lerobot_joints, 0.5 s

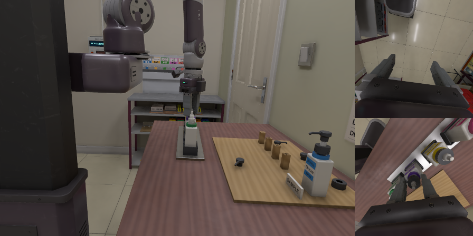R joints 48 10 54 109 -1 7 80, 231 -377 133, 0 0 -100, 81 -58 0, 40. L joints 9 28 2 110 0 40 -9, 442 246 273, 0 0 -100, 0 100 0, 94. Torso joints 842. Base. Camera -554 -312 310, 97 -2 -25, -1 -100 4
{"right_j1.pos": 47.7, "right_j2.pos": 9.7, "right_j3.pos": 54.0, "right_j4.pos": 109.0, "right_j5.pos": -1.4, "right_j6.pos": 7.1, "right_j7.pos": 79.5, "right_grip.pos": 43, "left_j1.pos": 8.6, "left_j2.pos": 28.4, "left_j3.pos": 2.3, "left_j4.pos": 109.8, "left_j5.pos": 0.0, "left_j6.pos": 39.6, "left_j7.pos": -8.6, "left_grip.pos": 100, "t1.pos": 841.8, "forward.pos": 0.0, "left.pos": 0.0, "turn_left.pos": 0.0}

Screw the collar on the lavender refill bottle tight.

{"right_j1.pos": 47.8, "right_j2.pos": 11.1, "right_j3.pos": 51.5, "right_j4.pos": 110.9, "right_j5.pos": -0.4, "right_j6.pos": 6.2, "right_j7.pos": 11.2, "right_grip.pos": 43, "left_j1.pos": 8.5, "left_j2.pos": 28.3, "left_j3.pos": 2.1, "left_j4.pos": 109.7, "left_j5.pos": 0.0, "left_j6.pos": 39.9, "left_j7.pos": -8.6, "left_grip.pos": 100, "t1.pos": 839.9, "forward.pos": 0.0, "left.pos": 0.0, "turn_left.pos": 0.0}
